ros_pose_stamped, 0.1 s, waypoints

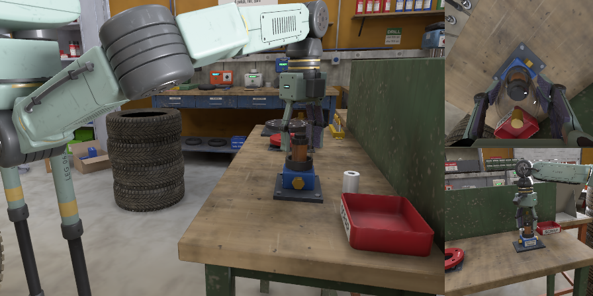R 681 311 990, 0 0 -100, 58 82 0, 68. Camera 826 -339 1157, -44 86 -27, 89 45 -2
pose: {position: {x: 0.6814, y: 0.3110, z: 0.9898}, orientation: {x: 0.302, y: 0.953, z: -0.001, w: 0.002}}
gripper: {position: 0.0679}

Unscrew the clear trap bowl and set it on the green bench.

pose: {position: {x: 0.6811, y: 0.3109, z: 0.9896}, orientation: {x: 0.505, y: 0.863, z: -0.002, w: 0.001}}
